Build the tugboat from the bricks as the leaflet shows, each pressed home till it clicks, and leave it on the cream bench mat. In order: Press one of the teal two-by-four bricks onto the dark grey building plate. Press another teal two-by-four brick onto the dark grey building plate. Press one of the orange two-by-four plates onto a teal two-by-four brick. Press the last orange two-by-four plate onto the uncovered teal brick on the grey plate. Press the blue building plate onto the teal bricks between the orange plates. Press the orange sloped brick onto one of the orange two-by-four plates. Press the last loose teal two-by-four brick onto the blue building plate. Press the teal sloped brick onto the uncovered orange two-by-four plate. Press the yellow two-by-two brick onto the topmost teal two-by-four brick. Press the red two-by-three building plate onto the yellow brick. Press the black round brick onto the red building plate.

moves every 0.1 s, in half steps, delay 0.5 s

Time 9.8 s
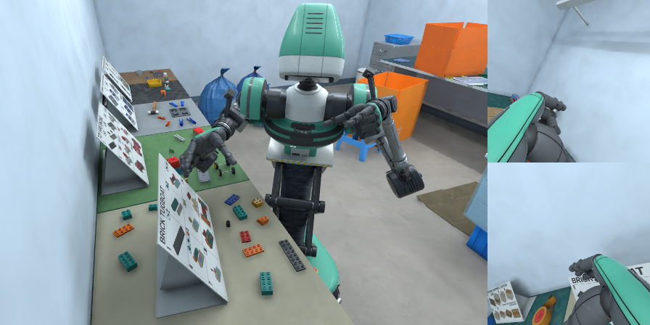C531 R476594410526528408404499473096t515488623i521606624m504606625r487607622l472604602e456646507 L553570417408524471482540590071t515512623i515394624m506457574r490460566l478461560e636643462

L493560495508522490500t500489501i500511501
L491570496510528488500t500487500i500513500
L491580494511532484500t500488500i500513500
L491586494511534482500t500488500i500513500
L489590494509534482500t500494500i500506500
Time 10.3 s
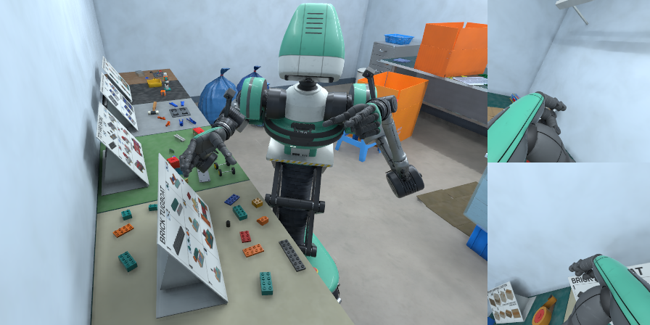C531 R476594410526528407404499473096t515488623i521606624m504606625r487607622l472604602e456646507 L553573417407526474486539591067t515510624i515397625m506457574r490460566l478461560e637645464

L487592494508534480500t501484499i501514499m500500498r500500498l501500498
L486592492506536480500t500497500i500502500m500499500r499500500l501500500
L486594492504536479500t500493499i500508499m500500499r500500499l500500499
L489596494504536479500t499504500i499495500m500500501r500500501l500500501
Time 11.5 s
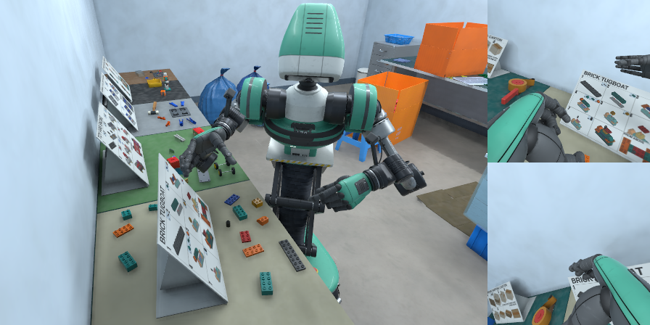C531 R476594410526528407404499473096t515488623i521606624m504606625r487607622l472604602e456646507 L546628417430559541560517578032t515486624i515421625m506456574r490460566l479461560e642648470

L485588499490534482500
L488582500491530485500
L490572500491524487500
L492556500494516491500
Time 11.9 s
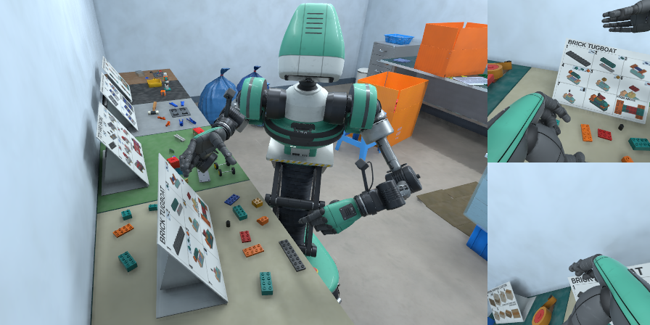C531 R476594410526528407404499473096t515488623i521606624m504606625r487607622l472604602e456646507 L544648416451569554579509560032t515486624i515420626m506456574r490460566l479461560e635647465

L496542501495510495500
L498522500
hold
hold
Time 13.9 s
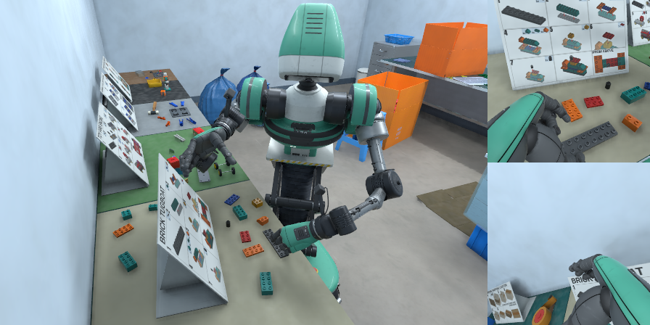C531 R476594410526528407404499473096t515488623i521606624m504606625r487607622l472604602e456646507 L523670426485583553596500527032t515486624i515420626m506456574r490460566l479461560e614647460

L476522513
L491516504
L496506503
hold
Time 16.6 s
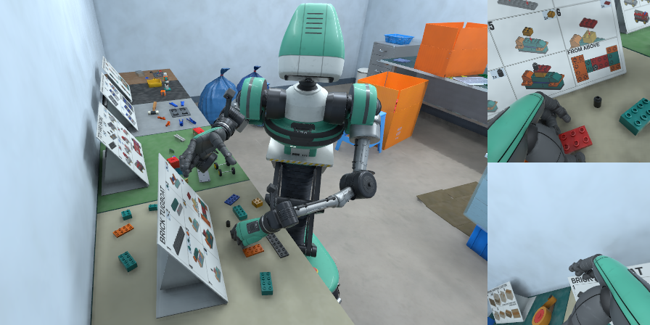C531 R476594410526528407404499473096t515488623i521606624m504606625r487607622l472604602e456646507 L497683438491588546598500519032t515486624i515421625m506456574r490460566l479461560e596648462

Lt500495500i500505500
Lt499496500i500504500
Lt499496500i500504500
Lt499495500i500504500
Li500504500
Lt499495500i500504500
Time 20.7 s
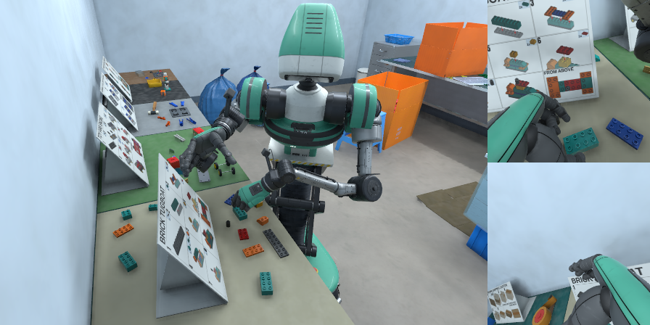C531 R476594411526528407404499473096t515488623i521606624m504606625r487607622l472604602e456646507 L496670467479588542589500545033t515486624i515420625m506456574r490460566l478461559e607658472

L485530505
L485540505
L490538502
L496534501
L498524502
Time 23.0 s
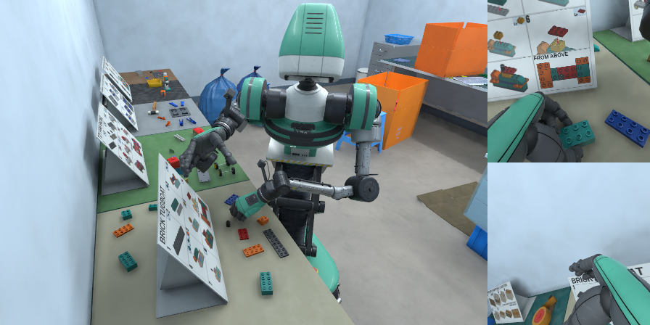C531 R476594410526528407404499473096t515488623i521606624m504606625r487607622l472604602e456646507 L493681468479588542589500545017t515476624i515431625m506456574r490460566l478461559e606660475

Li502516495m500500497r500500497l501499497
Li502517495m500500497r500500497l501499497
Lm500500497
Lm500500497r500500497l500500498
hold
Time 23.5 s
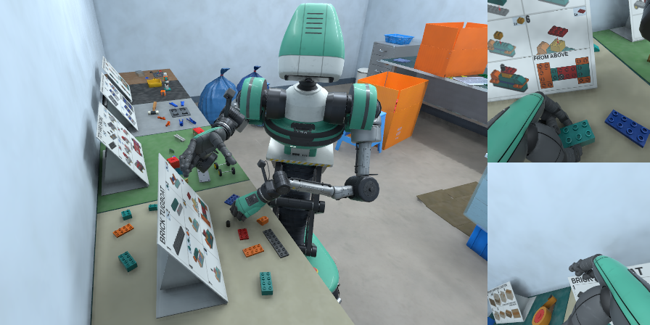C531 R476594410526528407404499473096t515488623i521606624m504606625r487607622l472604602e456646507 L493681468479588542589500545015t515474624i516433625m507456572r490460564l479461558e606660475

L500486502t503474492i504525491m500500497r500499497l500499498
L500464502t503470489i504529488m500500497
L508446488498502500500t503469489i504530488m500500497
L523444469m500499498r499499499l500499499
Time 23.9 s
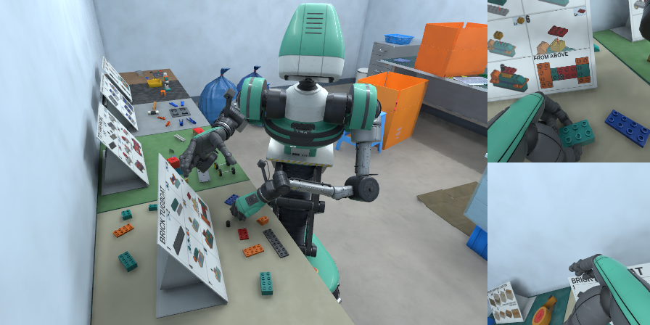C531 R476594410526528407404499473096t515488623i521606624m504606625r487607622l472604602e456646507 L493681468479588542589500545014t515474624i516433625m507456568r490460560l479460554e606660475

L542456443500502500500t509470489i496530487r499499499
L560478421502502500500
L568492409t509469488i503529488r500499499
L571500405500504500500
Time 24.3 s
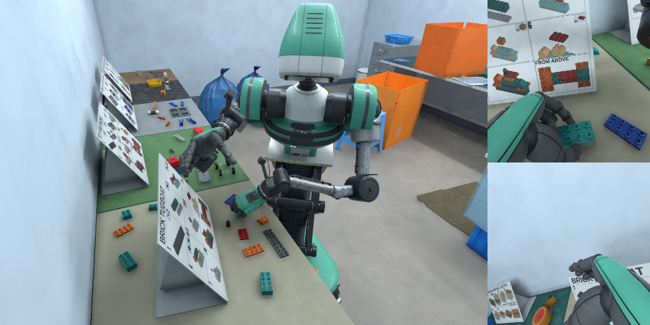C531 R476594411526528407404499473096t515488623i521606624m504606625r487607622l472604602e456646507 L494674467479588542590501544012t511473623i521434625m507456564r491459557l479459552e606659473

L571500405
L571500405500504500500t502469488m500500499
L570500407
L568500409500502500500
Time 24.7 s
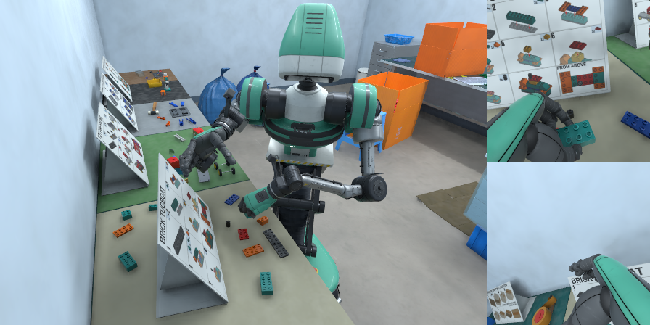C531 R476594410526528408404499473096t515488623i521606624m504606625r487607622l472604602e456646507 L504670453479588542590500544014t517474624i517434625m507455563r490458557l479459551e612655468

L561502417t499469488
L554506430500502500500
L541512447
L526520466
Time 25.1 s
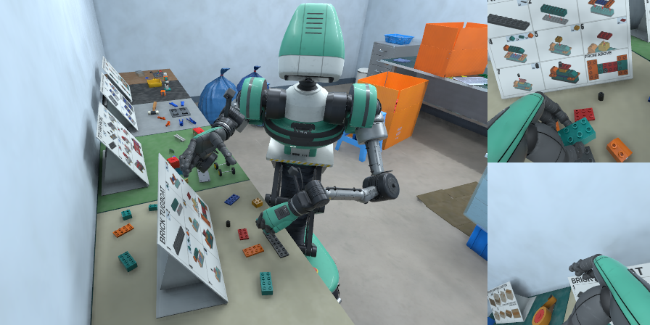C531 R476594410526528407404499473096t515488623i521606624m504606625r487607622l472604602e456646507 L519670433480588543591500541014t520474624i515434625m507455563r490457556l479459551e620651464

L513518481
L505510493
hold
hold
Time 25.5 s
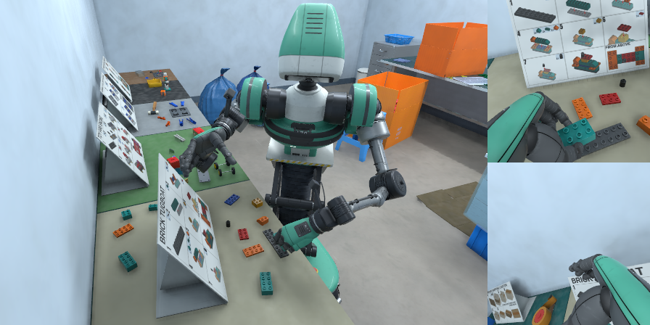C531 R476594410526528407404499473096t515488623i521606624m504606625r487607622l472604602e456646507 L530672419481588543592501540014t518474624i515434625m507455562r490457556l479459551e622648461

L494504511500504498500t499469489
L488508521500508498500
L483510528498510500500
L485510527498510500500
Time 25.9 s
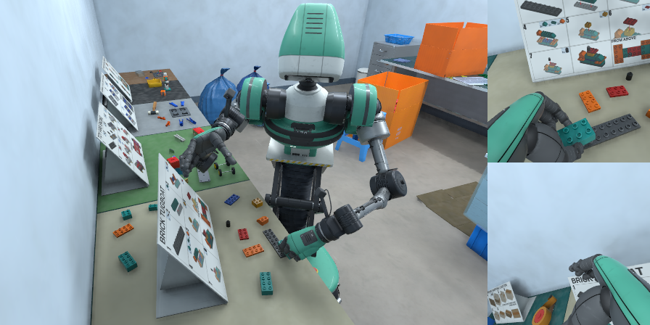C531 R476594410526528407404499473096t515488623i521606624m504606625r487607622l472604602e456646507 L531674416481588543592501540014t518474624i515434625m507455562r490457556l479459551e622648461

L487510527500510500500
L488510523500508500500
L492510514t504469488
L495510507500502502500
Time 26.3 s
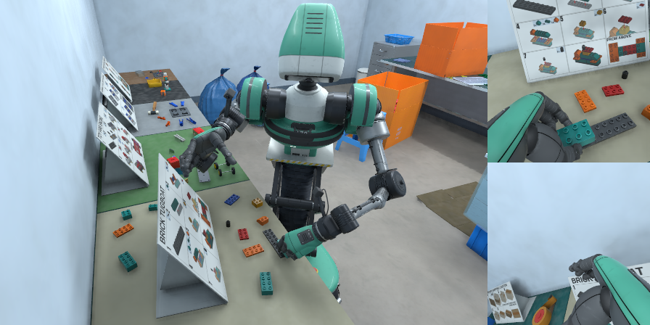C531 R476594410526528407404499473096t515488623i521606624m504606625r487607622l472604602e456646507 L529675419483589543593500536014t515474624i515434625m507455562r490457556l479459551e621648462

hold
hold
hold
hold
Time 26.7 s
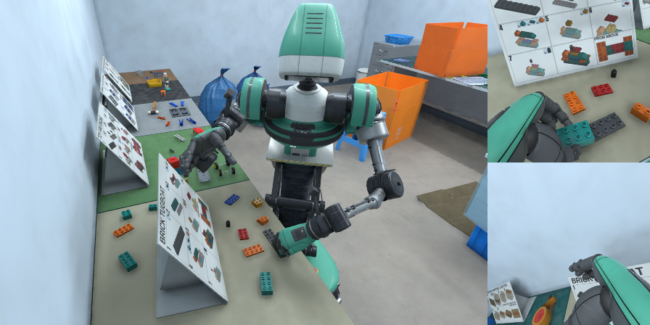C531 R476594410526528407404499473096t515488623i521606624m504606625r487607622l472604602e456646507 L527678424485589544595500531014t514474624i515434625m507455562r490457556l479459551e620650463

hold
L500500502502494498500
L500500502502480498500
L500502502502476500500
L498504500
L498506500t505469488
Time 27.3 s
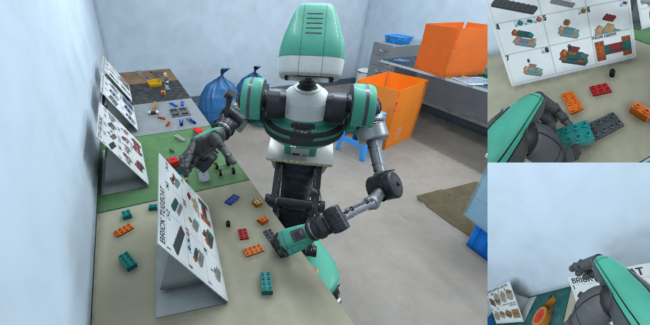C531 R476594410526528407404499473096t515488623i521606624m504606625r487607622l472604602e456646507 L527678424485588544595501531014t514474624i515434625m507455562r490457556l479459551e620650463

L496508501
L498508500
L500500500
hold
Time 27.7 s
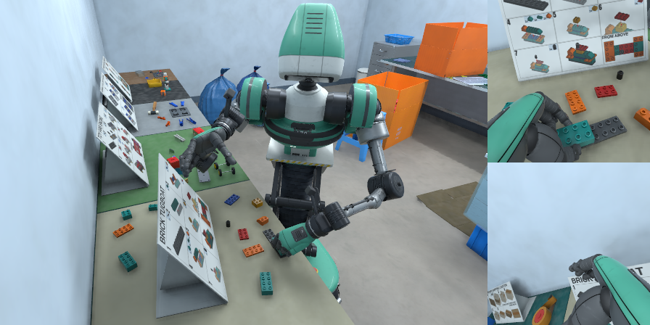C531 R476594411526528407404499473096t515488623i521606624m504606625r487607622l472604602e456646507 L527679424480588543591500542014t514474624i515434625m507455562r490457556l479459551e622651465

hold
hold
hold
hold
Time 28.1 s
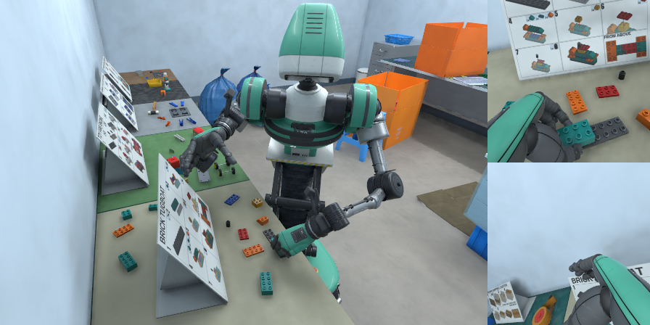C531 R477594411526528407404499473096t515488623i521606624m504606625r487607622l472604602e456646507 L526679424480588543591500542014t516474624i515434625m507455562r490457556l479459551e622652465

L502500502
hold
L505500503500498498500
L502502502
L500504500
hold
L498504502
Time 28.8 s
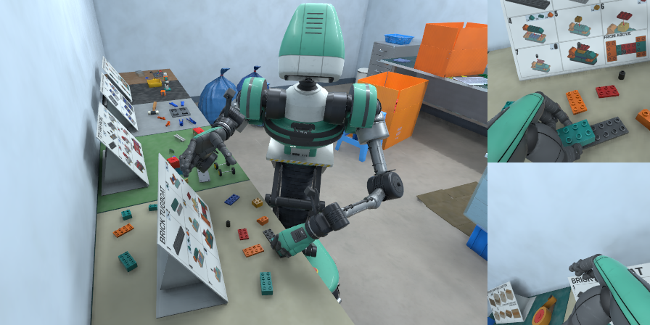C531 R476594410526528407404499473096t515488623i521606624m504606625r487607622l472604602e456646507 L527679424480588543591500542014t516474624i515434625m507455562r490457556l479459551e622652465

hold
L503504504
hold
L504504501
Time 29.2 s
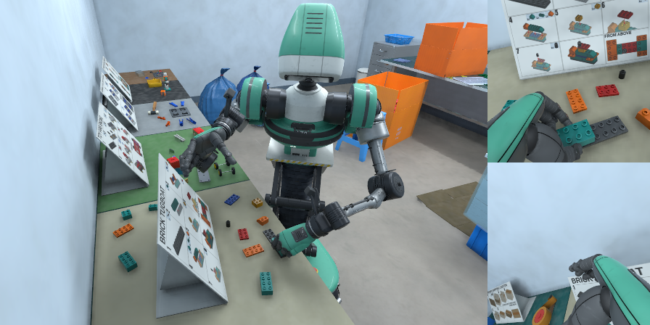C531 R476594410526528407404499473096t515488623i521606624m504606625r487607622l472604602e456646507 L527679424480588543590499543014t516474624i515434625m507455562r490457556l479459551e623652465

L502504500
L498504498
L496502499
L494502501
L496506501
L498510502
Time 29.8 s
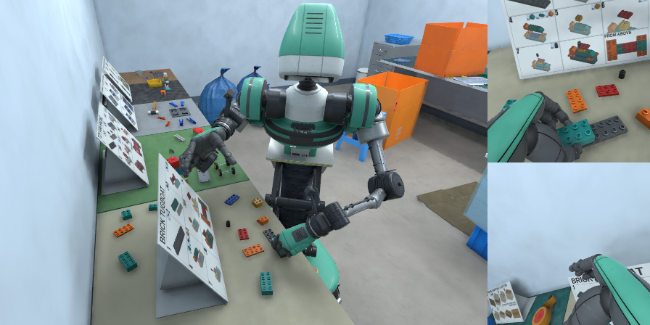C531 R476594410526528407404499473096t515488623i521606624m504606625r487607622l472604602e456646507 L527680425480588543590499543014t516473624i515433625m507455562r490457556l479459551e623652465

L500516502
L500520502
L500524502502500500500
L500526502
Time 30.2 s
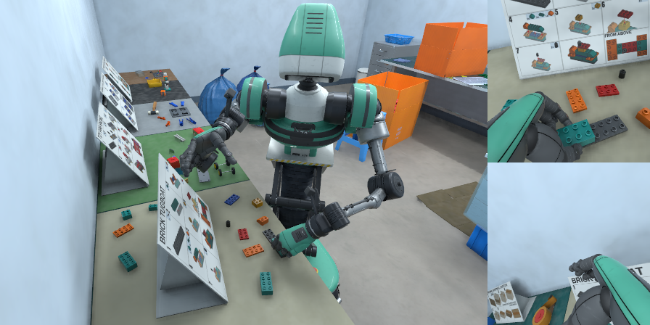C531 R477594411526528407404499473096t515488623i521606624m504606625r487607622l472604602e456646507 L527680424481588543590499543014t516474624i515434625m507455562r490457556l479459551e622652465

L500528500
L498530502
L498532502
L500500500
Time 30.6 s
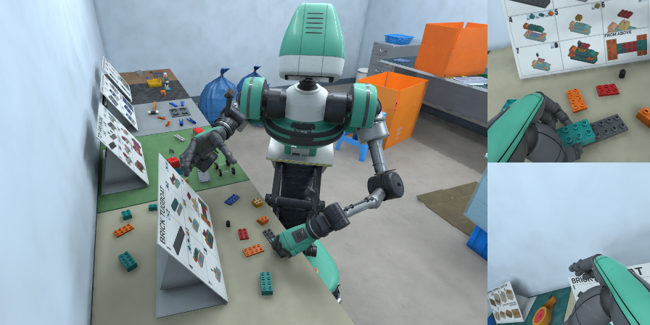C531 R477594411526528407404499473096t515488623i521606624m504606625r487607622l472604602e456646507 L527680424480588543591500542014t517474624i516434625m507455562r490457556l479459551e622652466

hold
L498502500500500500500
hold
hold
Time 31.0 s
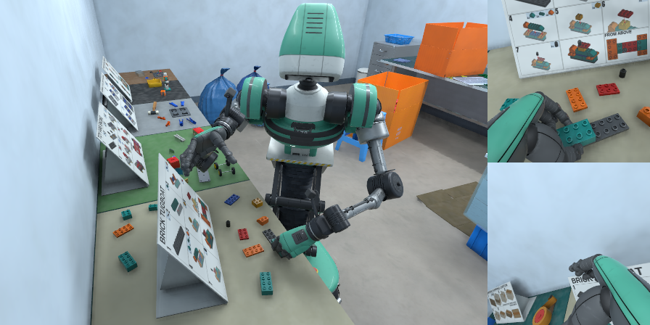C531 R477594411526528407404499473096t515488623i521606624m504606625r487607622l472604602e456646507 L527681424479588543591501542014t518475624i516435624m507455562r490457556l479459551e622652466

hold
Rm500499500
Ri498500500m500485500r500492501l500499501 L500504500
Ri496500500m500453485r500462496l502480507
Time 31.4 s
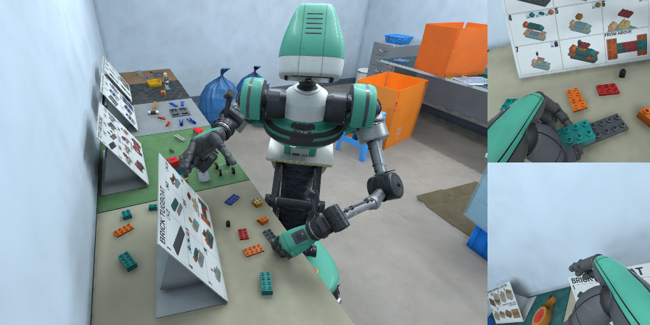C531 R476594410526528407404499473096t515488623i521606624m504606625r487607622l472604602e456646507 L527681424480588543591500542014t517475624i516435625m507455562r490457556l479459551e622652466

Ri495500500m501445465r502437471l505448498
Rm502460454r502448450l507438471
Ri498500500m502484465r502475452l505460452
Rr501496474l502488464
Rl500501483
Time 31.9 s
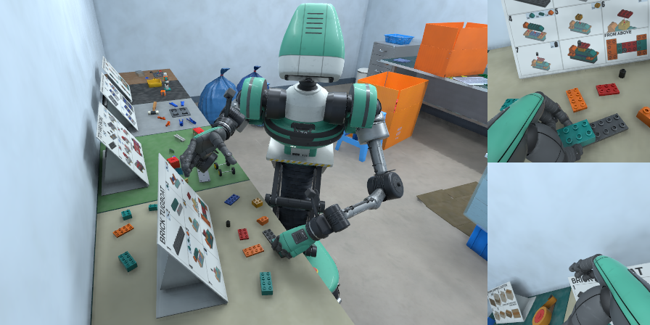C531 R476594411526528407404499473092t515488623i519606624m504584623r487592623l472599605e456646507 L527681424480588543591500542014t516475624i515435625m507455562r490457556l479459551e622652466

hold
R488506500502498500500t500505501i500495501r500500499l500500497 L498504502500500498500t501483496i502515496
R469514500504494499500t500511501i500489501 Lt499500500i500501500
R445522500504488499500t500512501i500488501 Lt500501500i500499500
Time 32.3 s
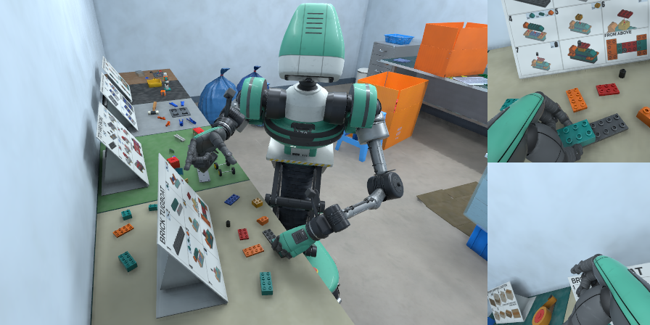C531 R476594411526528407404499473072t515488623i516605624m506544576r490540569l479538565e456646507 L527681424480588543591500542014t516475624i515435625m507455562r490457556l479459551e622652466

R425526504506484499500t500513500i500488500 Lt500501500i500499500
R408528508506482499500t500512500i500487500e465494570 L500502502t500501500i500498500
R398530510508482498500t500513500i500488500 L500496502t500502500i500498500
R395532514508486500500i500491500m500500499r500501499 L500482500t500509500i500491500m500501504r500501502l500501502
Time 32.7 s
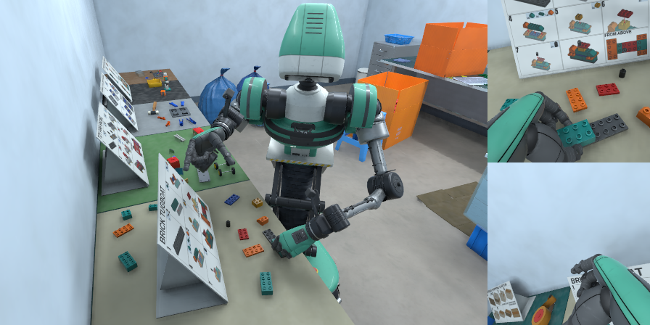C531 R474595411527529408404500471063t515493624i515599625m506544575r490540567l478539560e455647509 L527681424480588543591500542016t516476624i515434625m507455562r490457556l479459551e622652466

R396532518508492500500t500501500i500498500 L500462500t499510500i500488500m500501506r500502506l500502505
R396536520511496502500t499500500i500498500 L516444501500494500500t499507500i500492500m500500507
R396538520511498502500t501512499i501487499m500499498r500500498l501501498 L546440505502482502500t499502500m500500506
R402544521513498504500t500501500i499500500m500500501r500499500l501500500 L575442508504472501500m500500505r500500502l500500502
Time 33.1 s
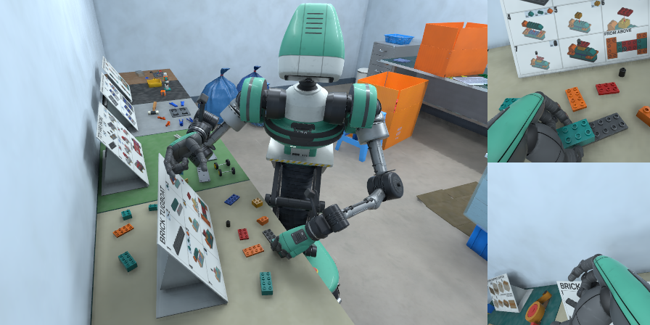C531 R457602411538533414408502460039t515509624i515583625m506544575r490540567l478539560e448646522 L527681425480588543591499542019t516478624i515431625m507455562r490457556l479459551e622652466

R410554518515496505500t500499500i499504500m500500501 L594442510505466503500m500500504r500500502
R419566514518494509500r500500501 L602438511505464503500r500500502l501500502
R428580508518490511500 L606438510507462503500r500500502
R442592503519486513500 L606440510507462503500r500500502l500500502
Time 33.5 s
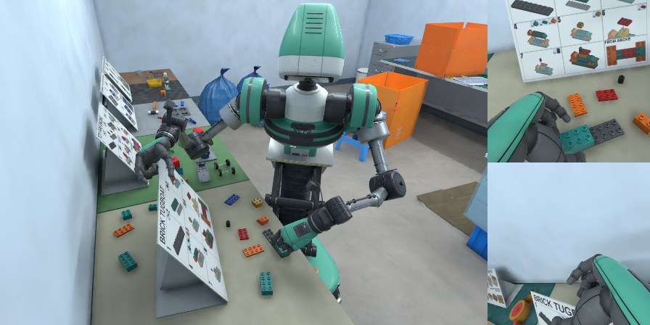C531 R435609415542540418410504456030t515515624i516576625m506544573r490541565l478539559e445644532 L531671425478588542588500547033t515486624i515421625m507456570r490459562l478461556e627651466

R453598497519484515500e491488506 L606442510505462503500l500500501
R464602495520484517500 L608446510505462505500
R474604493520484519500 L612450509505460505500
R480604492520484519500 L613458506505460505500
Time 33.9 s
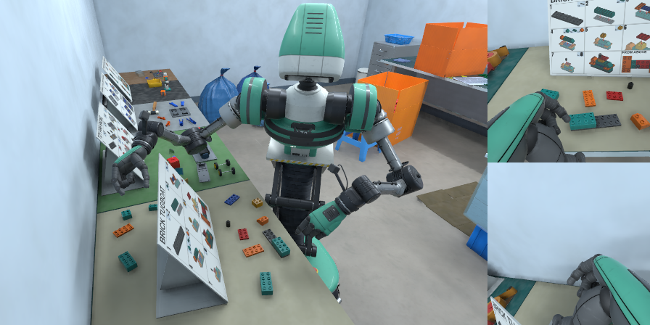C531 R418623418544551426413505452033t515514624i515579625m506544574r490540566l479539559e442641536 L550659427466586537573500568032t515486624i515421625m507456574r490459564l479461558e646648474

R482602491518484519500 L613470503505462503500e550476592
R484592491516486517500 L614490498503462504500e519512596
R486580492511488514500 L615514492503464504500
R491564496508492511500 L617530492503464504500
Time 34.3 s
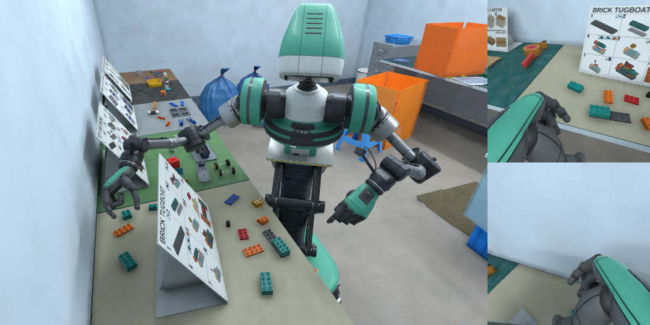C531 R410648417546567441420503440033t515514624i515580625m506544574r490540566l479539560e441640535 L575647428452584526548499588032t515486624i515421625m507456574r490459566l479461559e666640488

R493546497505496507500 L618530491503464504500
R498530500 L620524499501462504500
R500512500500500502500 L619512505501462504500
L608502512500464502500
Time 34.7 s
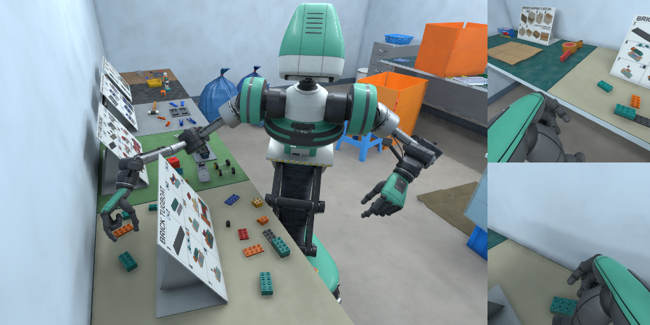C531 R407665416544576452426501433033t515514624i515580625m506544574r490540566l479539560e442641531 L594645427445582516526499597032t515486624i515421625m507456574r490459566l479461559e671640508

L592496513500468502500
L573496510498474502500
L556498507500480502500
L535498503500488500500
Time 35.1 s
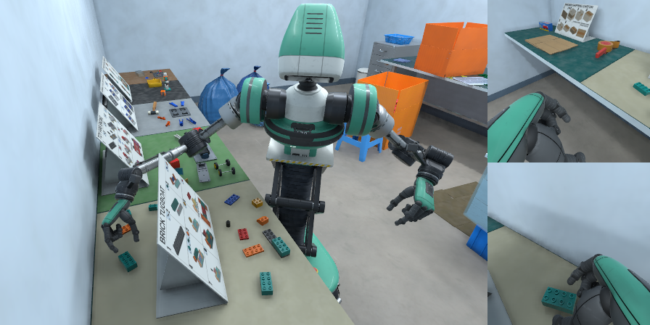C531 R407672416542579455427500431033t515514624i515580625m506544574r490540566l479539560e443642529 L618649426440580501500499600032t515486624i515421625m507456574r490459566l479461559e665648524

hold
L504500501
hold
hold
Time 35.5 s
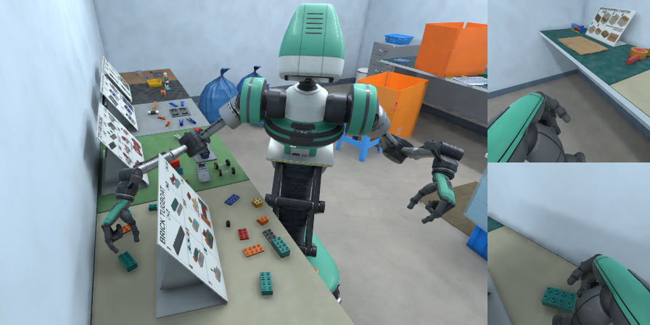C531 R407671416542579455427500431033t515514624i515580625m506544574r490540566l479539560e443642529 L633649428439579489481499598032t515486624i515421625m507456574r490459566l479461559e661650532

R500510490
R502520477500498500500
R504528471
R503530471500498500500
R502532481
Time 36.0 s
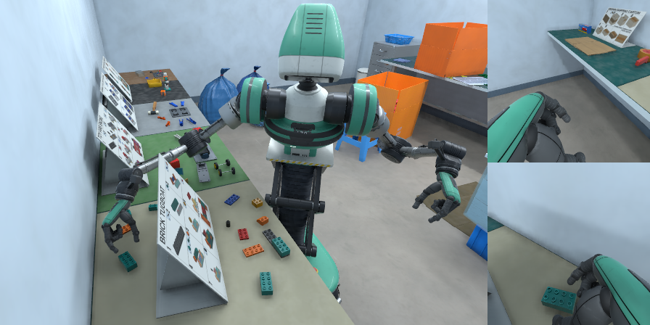C531 R407671416542579455427500431033t515514624i515580625m506544574r490540566l479539560e443642529 L636648428440579487479499598032t515486624i515421625m507456574r490459566l479461559e661650533

R500528490
R500518498
hold
hold
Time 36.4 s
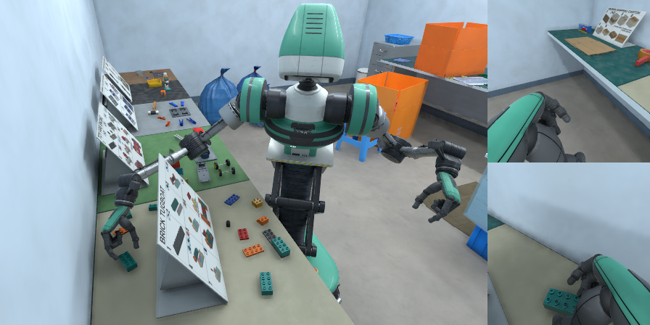C531 R407677410543579456428500430033t515514624i515580625m506544574r490540566l479539560e445643523 L636649428440579487479499598032t515486624i515421625m507456574r490459566l479461559e661650533

hold
R500500500
R500504500
R500508500
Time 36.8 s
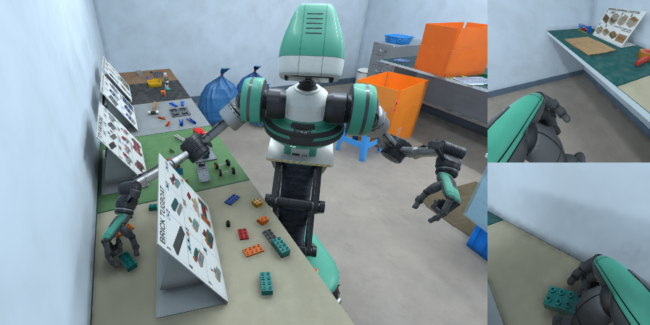C531 R407680409543579456428500430033t515514624i515580625m506544574r490540566l479539560e446644521 L635648428440579487479499598032t515486624i515421625m507456574r490459566l479461559e661650533

R500510500
R500510500
R500508502
R500508502
R500498500
hold
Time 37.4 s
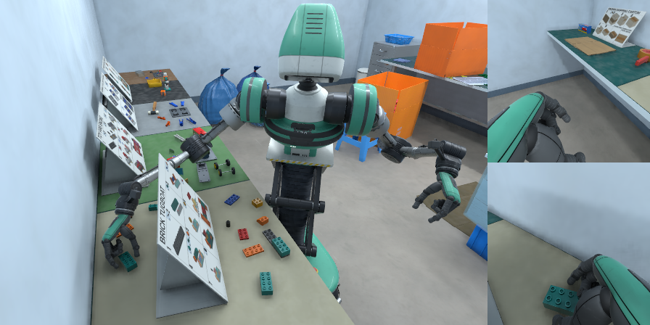C531 R407682409543579456428500430033t515514624i515580625m506544574r490540566l479539560e447644521 L636648428440579487479499598032t515486624i515421625m507456574r490459566l479461559e661650533

hold
R500500500
hold
hold
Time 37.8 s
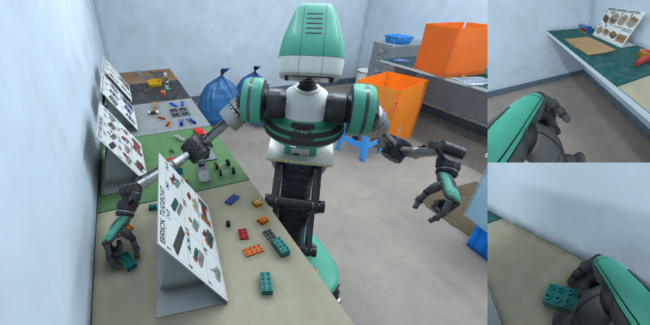C531 R407682409543579456428500430033t515514624i515580625m506544574r490540566l479539560e447644521 L636648428440579487479499598032t515486624i515421625m507456574r490459566l479461559e661650533

R500494500
R500488500
hold
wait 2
Rt500503500i500497500
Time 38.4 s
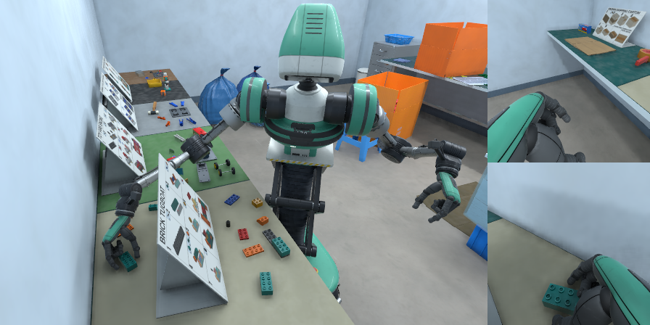C531 R407682409543579456428500430033t515514624i515580625m506544574r490540566l479539560e447644521 L636648428440579487479499598032t515486624i515421625m507456574r490459566l479461559e661650533

Rt500506500i500495500
Ri500495500
Rt500504500i500495500
Rt500504500i500496500
Rt500504500i500496500
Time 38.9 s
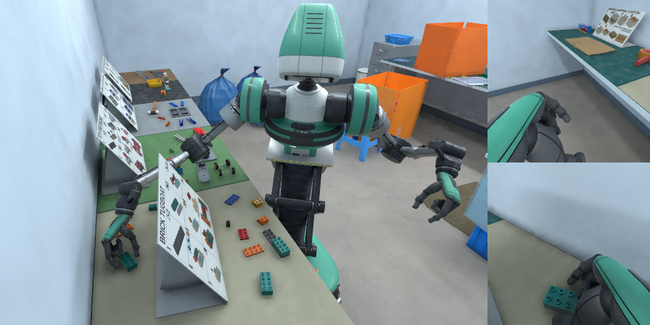C531 R407681409543579456428500430032t515514624i515579625m506544574r490540566l479539560e447644521 L635648428440579487479499598032t515486624i515421625m507456574r490459566l479461559e661650533

Rt500504500i500496500
Rt500504500i500496500
Rt500504500i500496500
Rt500504500i500495500
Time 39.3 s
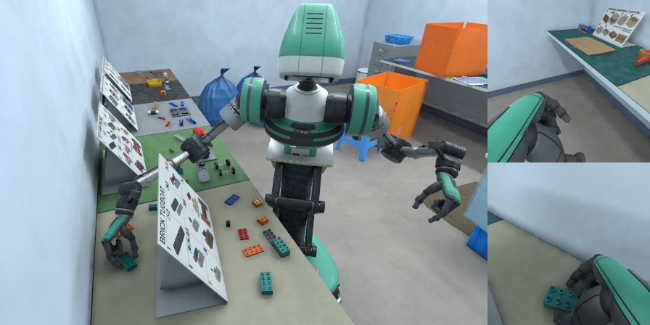C531 R407681409543579456428500430023t515520624i515573625m506544574r490540566l479539560e447644521 L636648428440579487479499598032t515486624i515421625m507456574r490459566l479461559e661650533

Rt500503499i500497499
Rt500510497i501490497m500500498r500500498l500501498
Rt501517495i502484495m500500497r500500497l500500497
Rt502518495i503483495m500500497r500500497l501500497
Ri503483495m500500497r500500497l501500497
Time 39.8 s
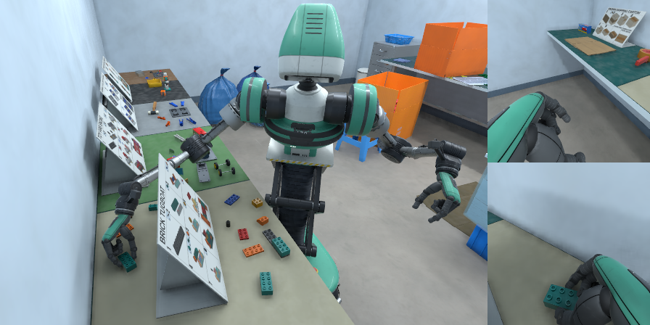C531 R407681409543579456428500430016t515525624i515568625m506544574r490540566l479539559e447644521 L636648428440579487479499598032t515486624i515421625m507456574r490459566l479461559e661650533

Rm500500497r500500497
Rm500500497r500500497l500500498
Rm500500497r500500497l500500498
hold
R500496500t502521494i503479494m500500497r500501498l500501498
R500478500t503529490i504471489m500500497
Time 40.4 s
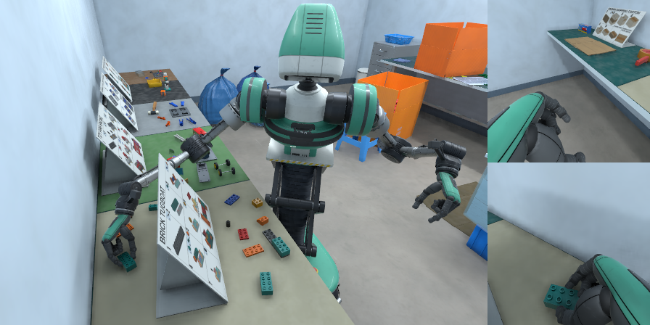C531 R407681409543579456428500430014t515526624i516567625m507544570r490540562l479539556e447644521 L636648428440579487479499598032t515486624i515421625m507456574r490459566l479461559e661650533

R500458502t503531489i504471488m500500497r500501498
R505438507495498497500t503532488i504470487m500501498r499501499l500501499
R512428512492498491500r499501499
R518418519485498487500t507531488i497470487m500501499l500501499
R523416522483496485500t511530489r500501499
